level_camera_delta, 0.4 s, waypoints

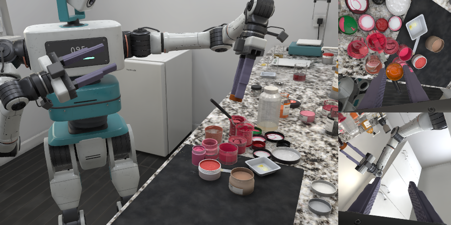R -184 195 867, 84 -23 49, -52 -63 58, 62. L 197 323 893, -27 93 -26, 7 -24 -97, 38. Camera 508, -1 39 92, 100 3 0

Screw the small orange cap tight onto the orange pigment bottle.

R512501498507497500500 L483488500497496507496
